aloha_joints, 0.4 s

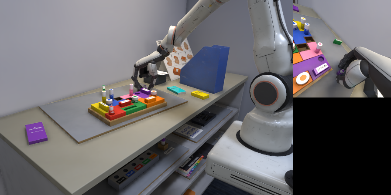R joints 22 17 111 39 34 -83, 636 -123 794, 0 1 -100, 97 26 0, 31, tips 21 41 177, 34 92 178, 9 93 178, -14 57 93, -31 56 85. Torso joints 359. Base. Camera 13 748 1158, 53 -76 -36, -81 -58 3
[0.377, 0.289, 1.945, 0.678, 0.593, -1.442, 0.22, 0.021, 0.041, 0.177, 0.034, 0.092, 0.178, 0.009, 0.093, 0.178, -0.014, 0.057, 0.093, -0.031, 0.056, 0.085, 0.359, 0.000, 0.000, 0.000]

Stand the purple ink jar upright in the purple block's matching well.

[0.378, 0.288, 1.945, 0.676, 0.594, -1.441, 0.14, 0.021, 0.046, 0.177, 0.034, 0.086, 0.178, 0.009, 0.087, 0.178, -0.014, 0.057, 0.093, -0.030, 0.056, 0.085, 0.359, 0.000, 0.000, 0.000]
